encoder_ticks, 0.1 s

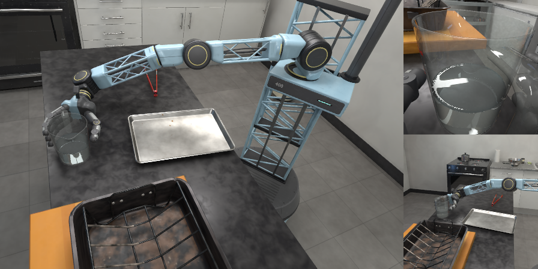R joints 53 91 20 23 64 80 -22, 888 -550 974, 79 60 -14, 60 -80 1, 119, tips 0 -71 177, 30 72 179, 0 72 179, -30 72 179. Torso joints 561. Camera 1301 108 1659, -68 -30 -67, -50 85 13
2655,3083,2273,2311,2777,2955,1794,119,0,-71,177,30,72,179,0,72,179,-30,72,179,561

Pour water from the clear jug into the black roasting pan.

2655,3082,2273,2311,2777,2955,1794,117,0,-70,175,30,74,178,0,69,178,-30,69,178,561
